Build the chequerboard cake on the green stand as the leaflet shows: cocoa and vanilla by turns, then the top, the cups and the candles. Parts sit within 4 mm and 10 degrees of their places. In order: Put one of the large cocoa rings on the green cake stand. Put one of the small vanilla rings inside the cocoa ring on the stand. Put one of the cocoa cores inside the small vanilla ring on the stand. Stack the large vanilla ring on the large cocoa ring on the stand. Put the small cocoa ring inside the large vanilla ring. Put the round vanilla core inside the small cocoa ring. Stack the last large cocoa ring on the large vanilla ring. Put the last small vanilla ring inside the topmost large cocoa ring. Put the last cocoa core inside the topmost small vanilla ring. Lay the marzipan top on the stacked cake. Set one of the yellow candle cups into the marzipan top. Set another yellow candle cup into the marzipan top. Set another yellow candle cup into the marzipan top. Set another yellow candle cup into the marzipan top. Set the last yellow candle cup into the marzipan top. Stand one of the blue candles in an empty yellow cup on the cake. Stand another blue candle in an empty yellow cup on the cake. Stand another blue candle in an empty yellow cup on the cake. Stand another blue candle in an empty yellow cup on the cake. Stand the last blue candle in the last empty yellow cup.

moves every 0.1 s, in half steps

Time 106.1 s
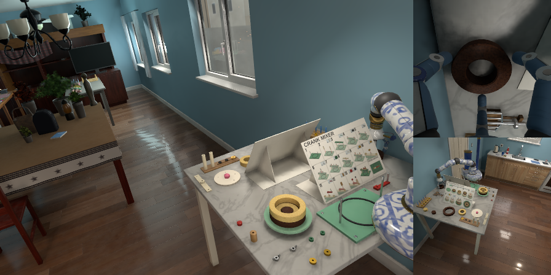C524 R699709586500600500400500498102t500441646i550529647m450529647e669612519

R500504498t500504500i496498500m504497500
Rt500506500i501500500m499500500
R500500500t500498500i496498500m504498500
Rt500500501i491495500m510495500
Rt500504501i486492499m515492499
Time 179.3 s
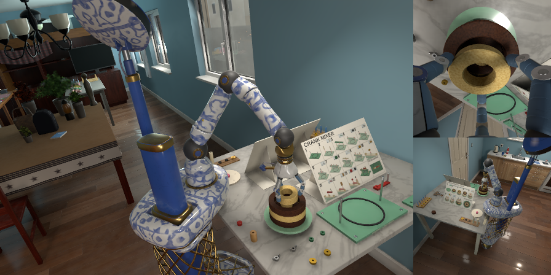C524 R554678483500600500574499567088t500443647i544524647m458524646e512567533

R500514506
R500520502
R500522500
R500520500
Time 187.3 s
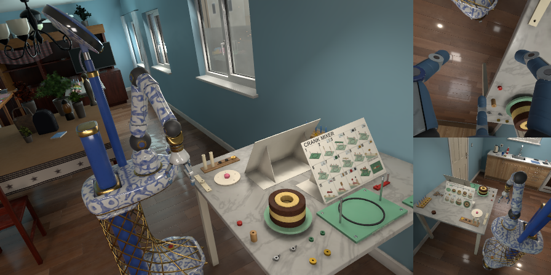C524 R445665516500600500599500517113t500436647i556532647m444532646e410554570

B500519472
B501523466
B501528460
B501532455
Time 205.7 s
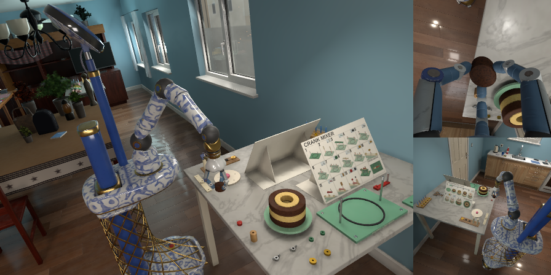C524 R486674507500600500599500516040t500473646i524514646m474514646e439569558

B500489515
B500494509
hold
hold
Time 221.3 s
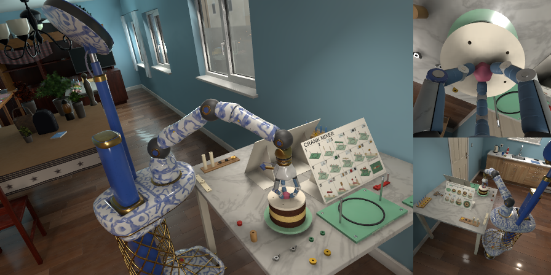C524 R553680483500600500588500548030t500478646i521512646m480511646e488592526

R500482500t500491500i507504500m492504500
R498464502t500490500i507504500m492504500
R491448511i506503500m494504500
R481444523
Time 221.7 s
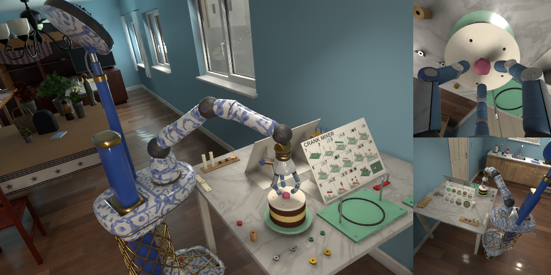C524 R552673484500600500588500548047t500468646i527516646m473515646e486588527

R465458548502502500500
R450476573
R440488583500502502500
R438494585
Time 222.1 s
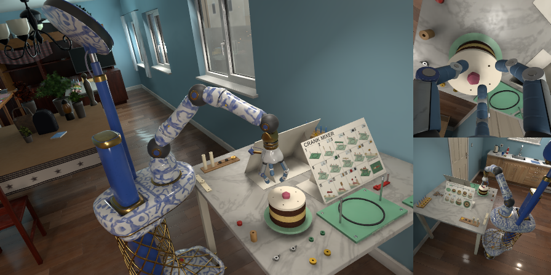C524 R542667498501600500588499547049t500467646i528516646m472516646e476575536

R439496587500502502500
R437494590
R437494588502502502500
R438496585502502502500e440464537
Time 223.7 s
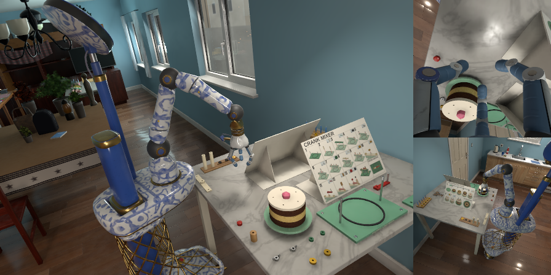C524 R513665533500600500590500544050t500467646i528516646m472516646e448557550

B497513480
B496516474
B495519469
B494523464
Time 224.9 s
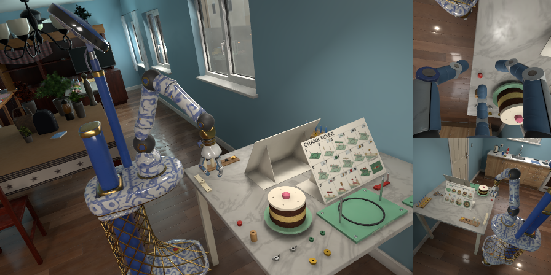C524 R479665518500600500600500505050t500467646i528516646m472516646e425557559

B490545430
R500500500 B490547427
B491548425
B490549424
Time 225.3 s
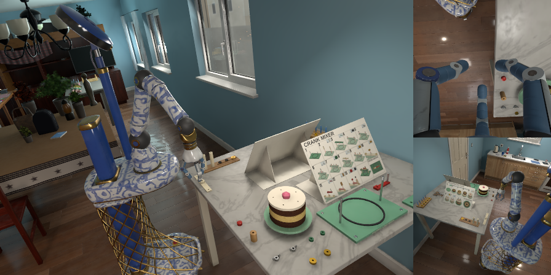C524 R458665516500600500598500483050t500467646i528516646m472516646e414557568

B490550423
B490552420
B490552419
B489552419
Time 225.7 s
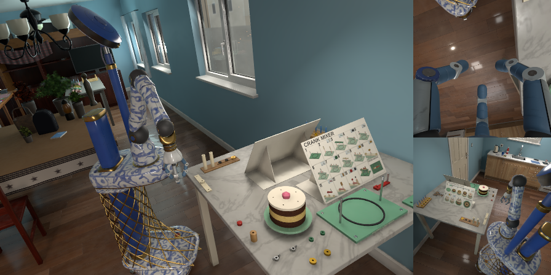C524 R435665519500600500592500460050t500467646i528516646m472516646e405557580

B489552419
B490551421
B490551421
B490550421
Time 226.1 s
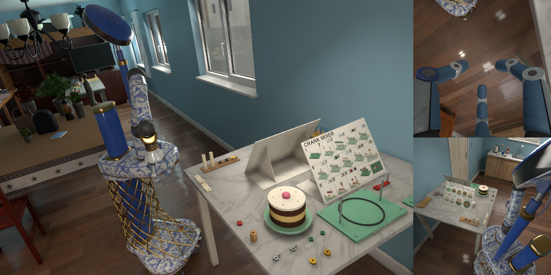C524 R413665527500600500579500439050t500467646i528516646m472516646e399557594

B490549423
B490549425
B490547428
B490546429
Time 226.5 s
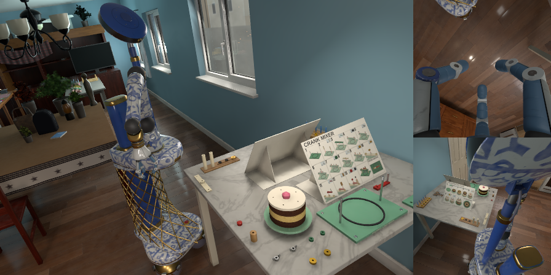C524 R395665540500600500563500422050t500467646i528516646m472516646e396557608

B491543432
B491541435
B491540438
B492538442
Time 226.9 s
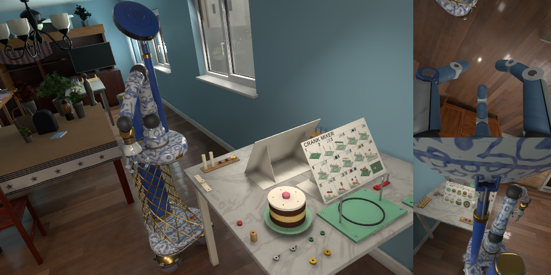C524 R382665554500600500546500411050t500467646i528516646m472516646e396557620

B493535445
B493532449
B493529454
B493527459
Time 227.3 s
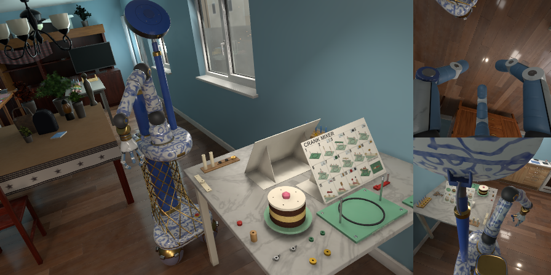C524 R374665566500600500532500405050t500467646i528516646m472516646e399557630

B494524464
B495521468
B496517473
B497513478
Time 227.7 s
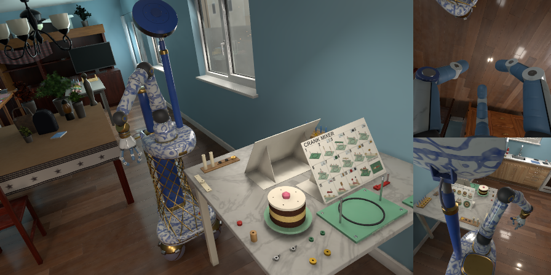C524 R370665575500600500522500402050t500467646i528516646m472516646e401557636

B497510483
B498507489
B499504494
hold
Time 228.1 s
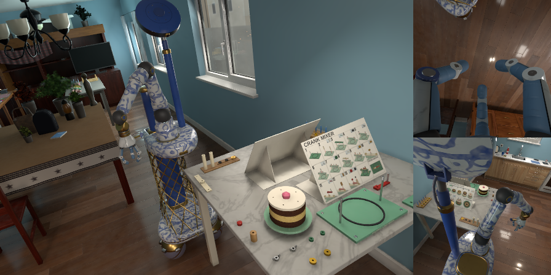C524 R369665578500600500518500402050t500467646i528516646m472516646e402557638

hold
hold
B500502500
B501506500
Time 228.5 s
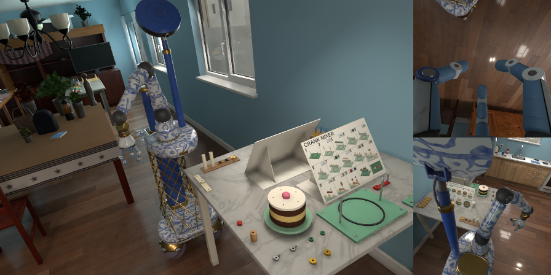C524 R369665579500600500518500402050t500467646i528516646m472516646e402557638

B501513500
B502520500
B503526500
B503532501
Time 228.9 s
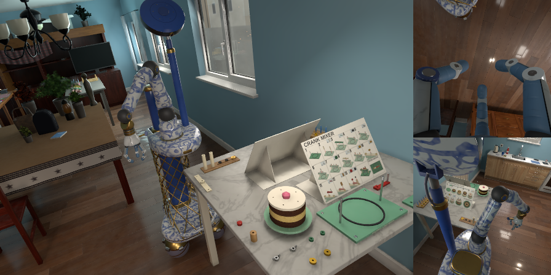C524 R377665581500600500518500402050t500467646i528516646m472516646e410557640

B504539501
B505543501
B505548500
B505552500
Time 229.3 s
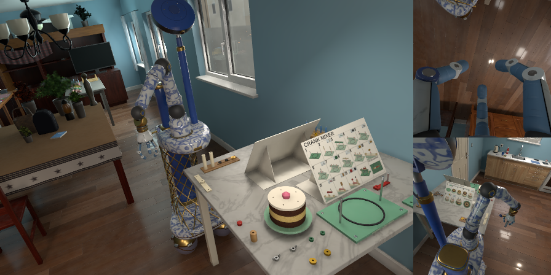C524 R394665587500600500518500402050t500467646i528516646m472516646e427557647

B505556501
B506557501
B506559501
B506560501
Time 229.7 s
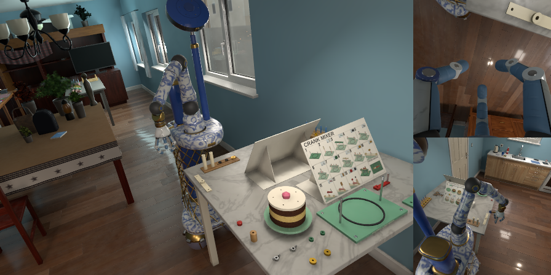C524 R418665596500600500519500402050t500467646i528516646m472516646e451557655

B506559501
B506558501
B506556501
B505553500
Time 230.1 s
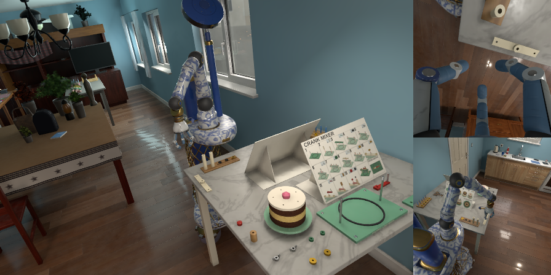C524 R442665605500600500519500402050t500467646i528516646m472516646e475557664

B505551500
B505546501
B504541501
B503535501
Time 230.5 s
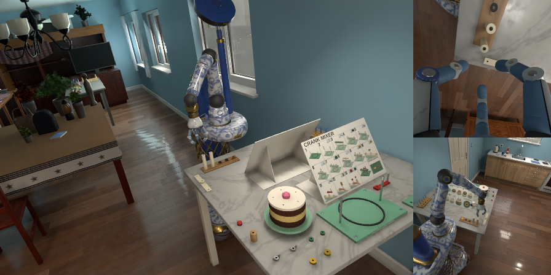C524 R462665612500600500519500402050t500467646i528516646m472516646e494557671

B503530500
B503524500
B502517500
B501510500
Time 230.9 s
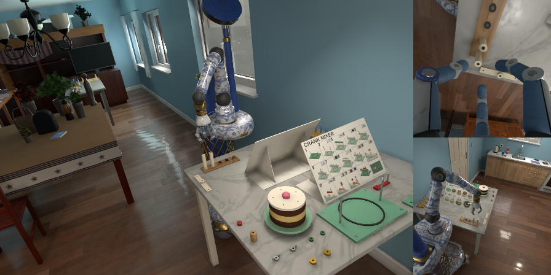C524 R472665616500600500519500402050t500467646i528516646m472516646e504557675

hold
hold
hold
hold
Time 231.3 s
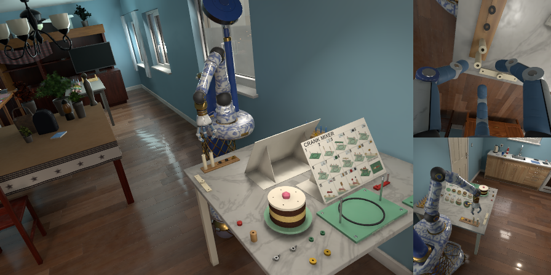C524 R473665616500600500519500402050t500467646i528516646m472516646e505557675

R522502505
R547508510t500506500i496498500m503498500
R575512516500502500500t500509500
R593514519t500504500
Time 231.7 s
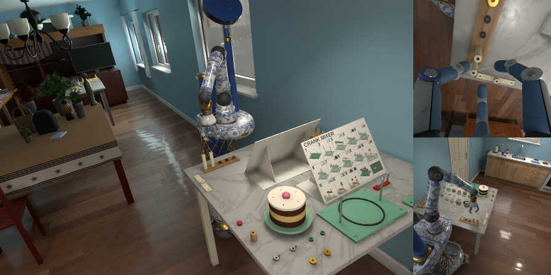C524 R482667618500600500519500402043t500472646i526515646m474515646e507556679

R603516523500502500500t500504500i496498500m503498500
R605516522m503498500
R607516524502502498500i497498500m503498500
R609516524t500500501i499500500m501500500
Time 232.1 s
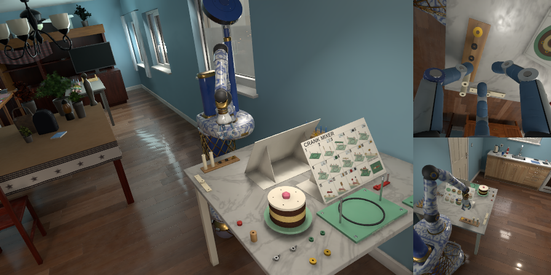C524 R505670623499600500517500402035t500476646i522513646m477513646e511554685

R609518524500502498500t500503499i495497499m504498499
R607516522500502498500t500501500i499499500m501500500
R607516522500502498500t500502499i498499499m502499499
R609516522500502498500t500505499i495497498m505497498
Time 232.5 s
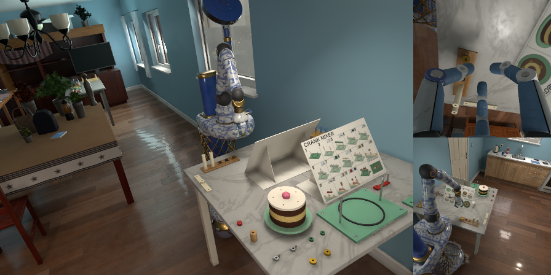C524 R528674629499600499516499401031t500477646i520511646m479512646e516554686

R609518524502502498500t500499501i501501501m500500501
R607518522502502498500t500498501
R607516522500502498500
R607516522500502498500
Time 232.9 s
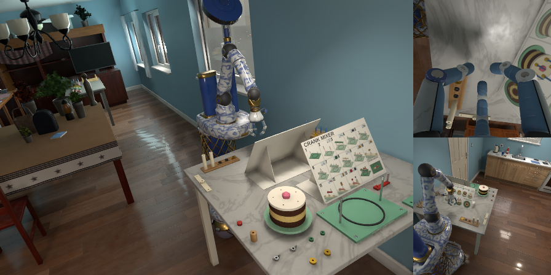C524 R551678634499600500514500401031t500477647i520512646m480512646e526556685

R609516524500502498500
R607518522
R609518522500502496500
R607516522
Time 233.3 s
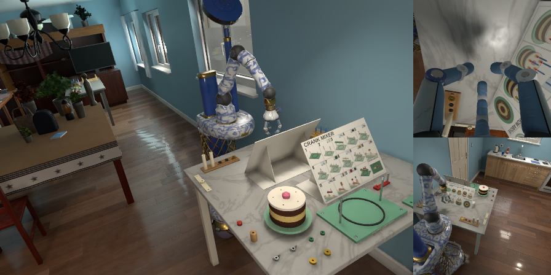C524 R575682640499600499513500401032t500476647i521512647m479512647e537561683

R607516524500502498500
R607518522e566534504
R607518522502502498500
R607516522
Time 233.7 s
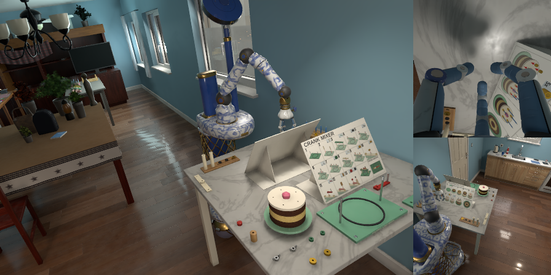C524 R598685646499600500511500401032t500476647i521512647m479512647e552568684

R607516522500502498500
R607518522
R607518522500502498500
R605518520500502498500
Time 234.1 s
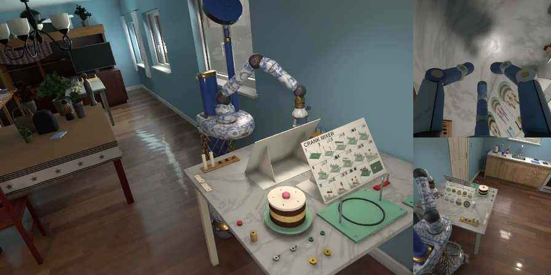C524 R622689651499600500509500400032t500476647i521512647m479512647e565579685

R607518520500502498500
R607522520
R599526521500502498500
R587528517
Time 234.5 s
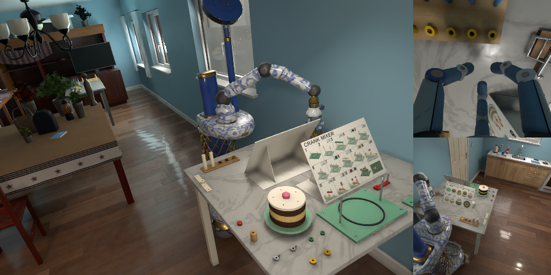C524 R644694657498600500508500400032t500476647i521512647m479512647e578596686

R565530511
R540530504500502496500
R518518501
hold
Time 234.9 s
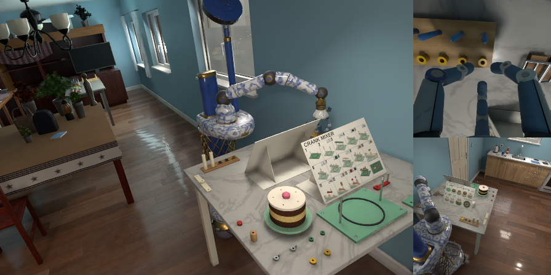C524 R654700659499600500507500400032t500476647i521512647m479512647e583608686

hold
hold
R502512500
R504526502
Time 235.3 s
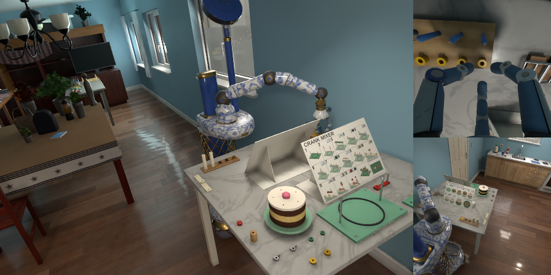C524 R654701659500600500507500400032t500476647i521512647m479512647e583609685

R504536502
R502538500
R500526498
R500512500
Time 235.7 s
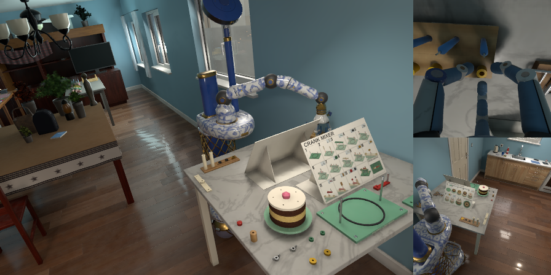C524 R655708659500600500507500400032t500476647i521512647m479512647e585613685

hold
R500500500
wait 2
Rt500503500i498498500m502498500
Rt500508500i493496500m507496500
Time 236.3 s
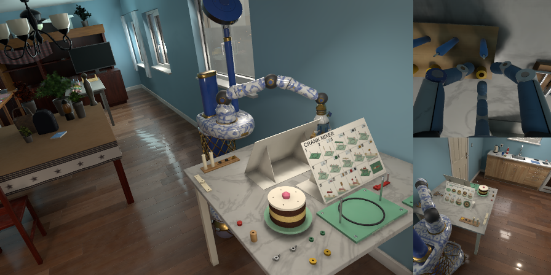C524 R655708659500600500507500400030t500478647i520511647m480511647e585614685

Rt500505500i496498500m504498500
Rt500504498i494496497m506497497
Rt500502500i498499500m502499500
Rt500504500i496498500m503498500
Rt500503501i498499501
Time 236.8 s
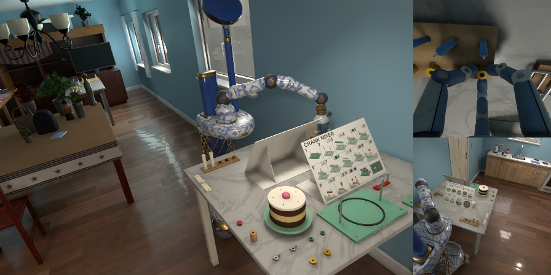C524 R655708659500600500507500400017t500484646i514508646m486509646e585614685

Rt500504500i496498500m503498500
Rt500501499i498499499m502499499
Rt500505498i494496497m506496497
Rt500508496i490494494m510494494
Rt500508496
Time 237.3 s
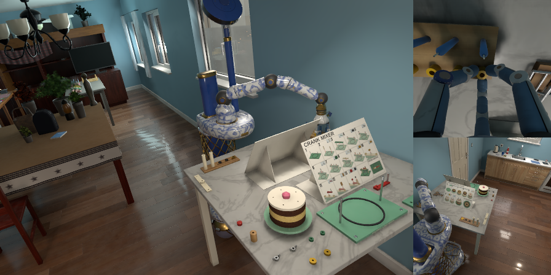C524 R655708659500600500507500400013t500486646i512507646m487508646e585614685

R498496500
R496482498
R490468497i491494495
R463462486
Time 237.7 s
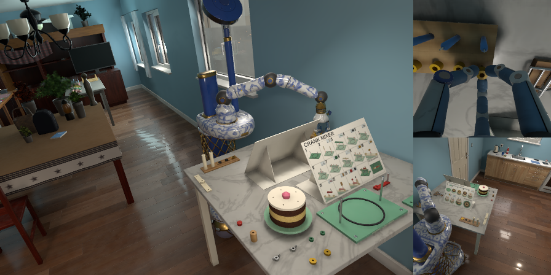C524 R654705659500600500507500400013t500486646i512507646m488507646e584610685

R437466475
R414470467
R404474461
R400478459
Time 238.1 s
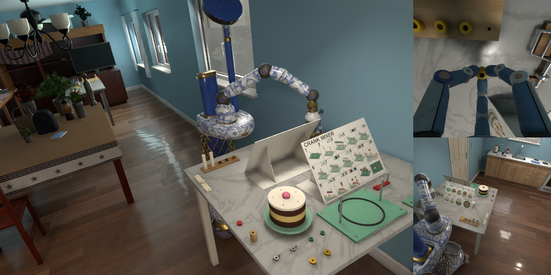C524 R637698652501600500507500400013t500486646i512507646m488507646e575593683

R400480461
R400482461
R398482459
R398482459498500502500
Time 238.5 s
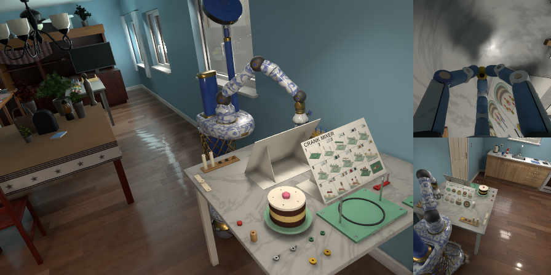C524 R615694643501600500507500400013t500486646i512507646m488507646e563580679

R398482459
R398482459
R400482459
R400482459
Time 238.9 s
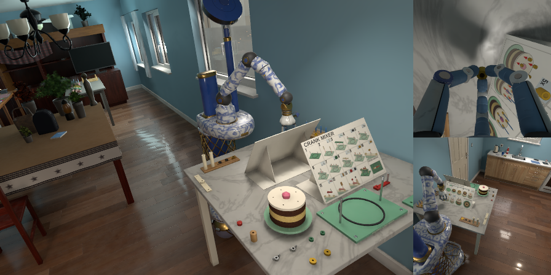C524 R593690634501600499507499400013t500486646i512507646m488507646e551571676

R400482461
R400482461
R398482459
R398482459
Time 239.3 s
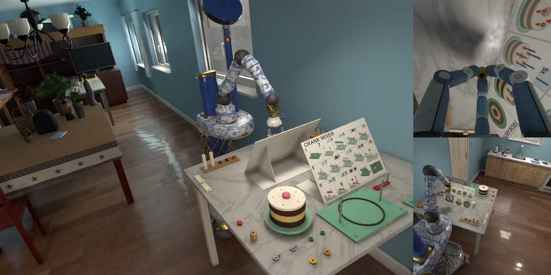C524 R572687625501600500507499400013t500486646i512507646m488507646e540566673

R398482461
R400482461
R400482461
R398482459t500508496i492493495m508494496
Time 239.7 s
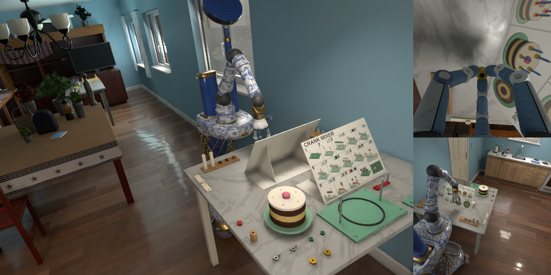C524 R550683616501600500507500400013t500486646i512507646m488507646e529563670

R400484461500500502500
R400482459
R400482459
R398482461
